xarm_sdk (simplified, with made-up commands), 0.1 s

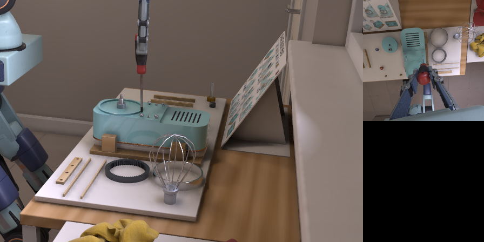R 453 -133 1031, -1 0 -100, 15 -99 0, 31. Base. Camera 685 -1514 1366, -8 93 -35, 99 11 6
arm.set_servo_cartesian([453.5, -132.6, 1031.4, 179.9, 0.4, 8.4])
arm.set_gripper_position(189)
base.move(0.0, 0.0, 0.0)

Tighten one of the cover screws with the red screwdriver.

arm.set_servo_cartesian([454.5, -132.7, 1031.3, 179.9, 0.3, 34.2])
arm.set_gripper_position(133)
base.move(0.0, 0.1, 0.0)
